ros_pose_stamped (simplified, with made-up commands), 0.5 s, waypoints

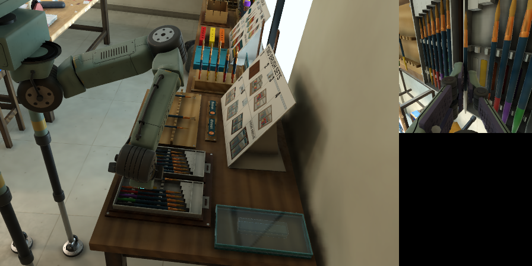R 543 -112 849, 0 62 -79, 1 -79 -62, 5. Base. Camera 661 -756 1517, 1 79 -61, 99 6 10
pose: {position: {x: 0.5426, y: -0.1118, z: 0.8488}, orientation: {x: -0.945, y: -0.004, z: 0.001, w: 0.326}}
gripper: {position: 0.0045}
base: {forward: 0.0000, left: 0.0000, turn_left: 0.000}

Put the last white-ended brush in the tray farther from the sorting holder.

pose: {position: {x: 0.5431, y: -0.1119, z: 0.8381}, orientation: {x: -0.945, y: -0.004, z: 0.001, w: 0.326}}
gripper: {position: 0.0003}
